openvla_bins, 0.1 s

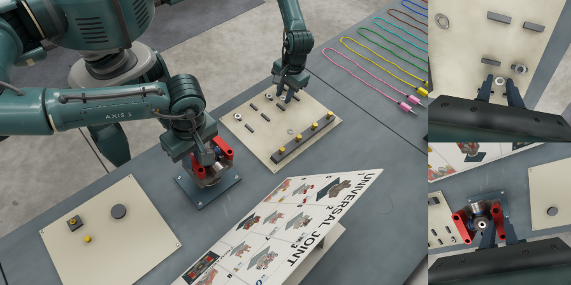R -49 40 653, 0 56 83, -78 52 -35, 18. L 232 -155 950, 0 56 83, -61 -65 44, 29. Base. Camera 716, 1 -55 -83

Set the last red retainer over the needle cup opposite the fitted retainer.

128 129 129 128 128 128 24 128 128 128 128 128 128 68 128 128 128
